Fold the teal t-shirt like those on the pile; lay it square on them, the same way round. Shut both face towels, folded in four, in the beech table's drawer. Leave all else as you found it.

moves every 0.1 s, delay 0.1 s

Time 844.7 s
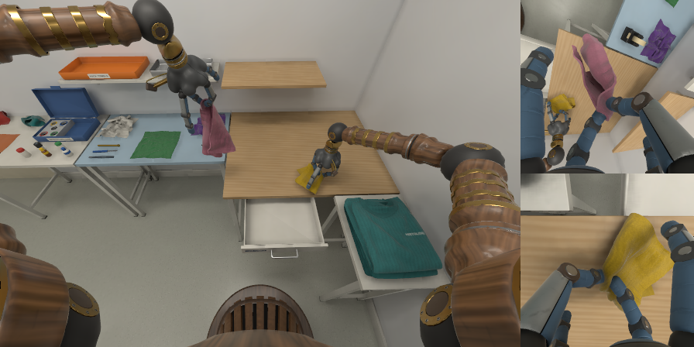C552 R583704409499600500427500569002t500486675i615500677m510507671r384500677e631590326 L449597408512593536406499535000t500511676i616500677m501491675r385500677e362527314 E500552

R510510497
R509509497
R506505498
hold
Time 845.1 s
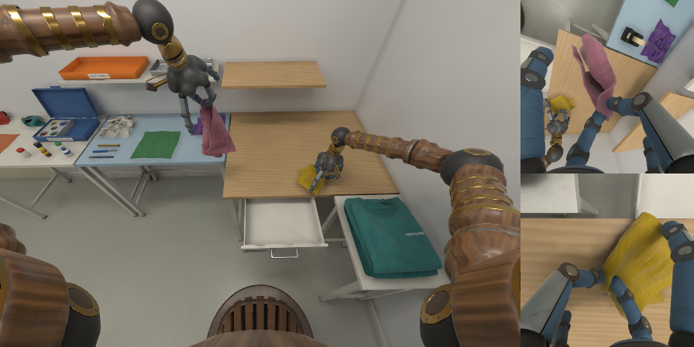C552 R587709408499600500427500569002t500486675i615500677m510507671r384500677e632593324 L449597408512593536406499535000t500511676i616500677m501491675r385500677e362527314 E500552

hold
hold
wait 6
R500498499m490478484
Rt500516490m490482488e495498505
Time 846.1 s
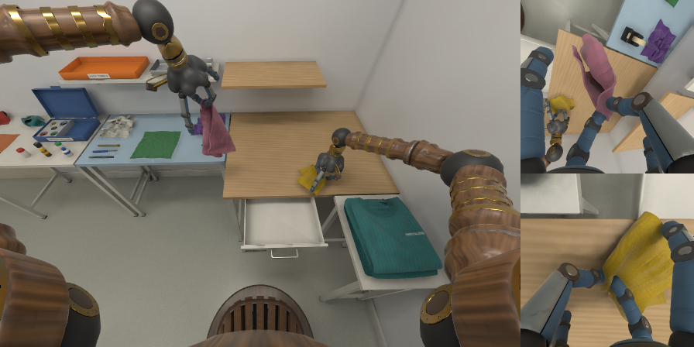C552 R588709408499600500427500569002t500486675i615500677m510507671r384500677e632593324 L449597408512593536406499535000t500511676i616500677m501491675r385500677e362527314 E500552

Rt500514492m490484490
Rt500511493i505500498m490488493r496500498
Rt500503498i517500491m490500500r484500491
Rt500492502i520500489m490515506r476500486
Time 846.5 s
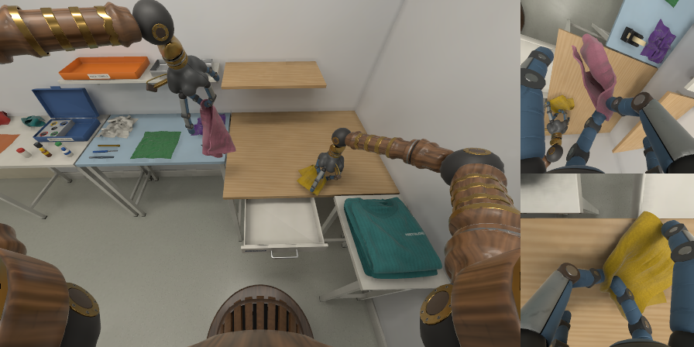C552 R588710408500600500427500569003t500485676i618500676m510507672r383500676e632592325 L449598408512593536406499535000t500511676i616500677m501491675r385500677e362527314 E500552

R500498499t500490503i521500487m490518507r479500487
Rt500489503i517500487m492519507r484500488
Rt500494502i511500491m496513504r491500492
Rt500498500m499505501
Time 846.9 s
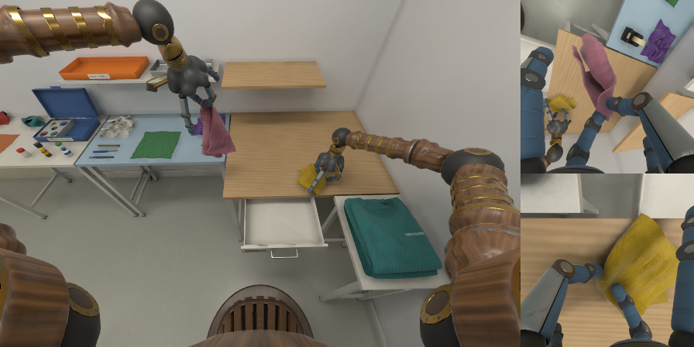C552 R588709408499600500427500569032t500474679i642500661m499525679r358500661e632592324 L449598408512593536406499535000t500511676i616500677m501491675r385500677e362527314 E500552

Ri505500496m501503501
Rt500498499m501504500
Rt500497500
Ri501500499m501504500
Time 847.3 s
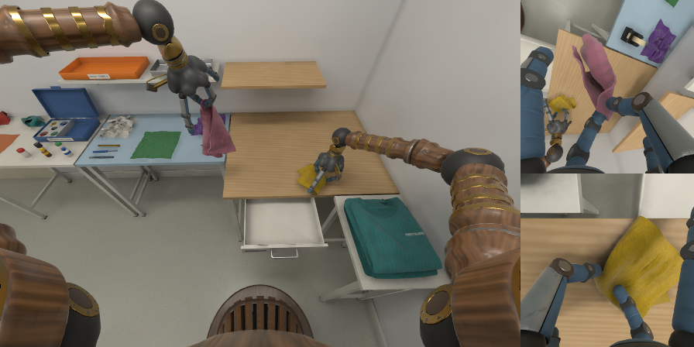C552 R588709408499600500427500569037t500472678i645500658m499529679r354500657e632592324 L449598408512593536406499535000t500511676i616500677m501491675r385500677e362527314 E500552

Rt500498500m501504500
Rt500497500m501506500
Rt500497500
hold
Rt500497500m500504500
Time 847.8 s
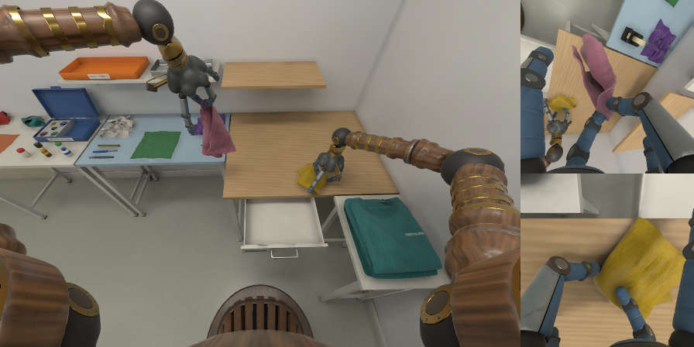C552 R588709408499600500427500569046t500468679i646500658m500534679r354500657e632592324 L449598408512593536406499535000t500511676i616500677m501491675r385500677e362527314 E500552

Rt500497500m500504500
R499498499t500497500
Rt500496500m500505501
hold
Rm500502500
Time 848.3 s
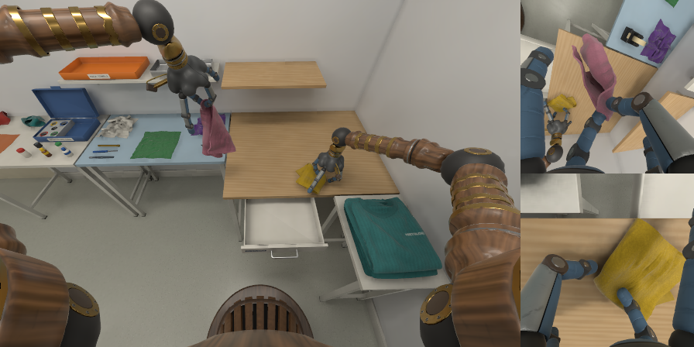C552 R588709408499600500427500569055t500464679i646500658m500539678r354500657e632592325 L449598408512593536406499535000t500511676i616500677m501491675r385500677e362527314 E500552

Rm500499500
Rm500497500
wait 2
R501493498500501500500 L505498498499499500500
R501484496501503500500 L513497497
